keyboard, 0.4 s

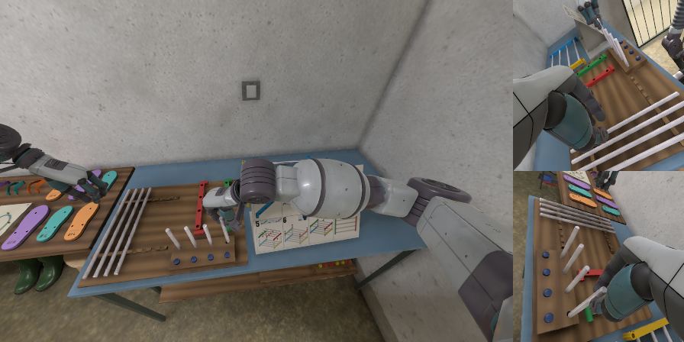R -109 510 305, 0 100 1, -89 -1 46, 0, tips 21 45 153, 25 72 155, 9 55 80. L -570 486 378, 0 100 -1, -99 0 -13, 12, tips 21 -42 153, 29 -74 155, 6 -74 154. Base. Head -7 43. Camera 689, 0 69 73, 100 0 0

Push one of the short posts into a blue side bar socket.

R> a5 r29 w62 e8 L> x1
